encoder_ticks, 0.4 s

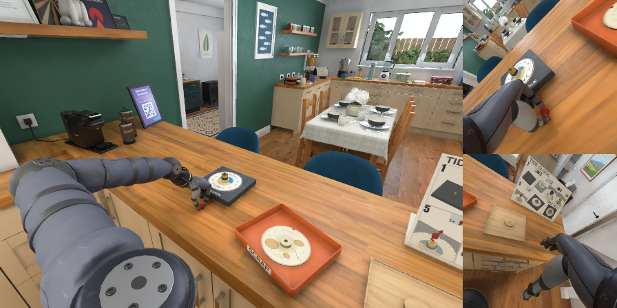R joints 116 29 -82 135 85 -98 105, 368 -50 243, 0 0 -100, 100 0 0, 96, tips 15 -12 123, 21 106 124, 4 106 125, -13 107 122, -28 104 102. L joints 79 114 -102 91 105 -33 -17, 310 688 18, 0 0 -100, -96 -26 0, 7, tips 15 -27 125, 16 -57 126, 7 -43 74, -10 -40 66, -22 -39 60. Torso joints 741. Camera 95 80 548, 44 78 -45, 87 -49 0
3367,2376,1111,3581,3011,929,3241,96,15,-12,123,21,106,124,4,106,125,-13,107,122,-28,104,102,2948,3350,892,3078,3244,1678,1855,7,15,-27,125,16,-57,126,7,-43,74,-10,-40,66,-22,-39,60,741

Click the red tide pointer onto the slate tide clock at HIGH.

3367,2377,1112,3582,3012,929,3241,96,15,-12,123,21,106,124,4,106,125,-13,107,122,-28,104,102,2941,3356,928,3084,3236,1650,1866,0,16,-43,121,18,-45,121,7,-43,69,-10,-40,61,-21,-39,56,741
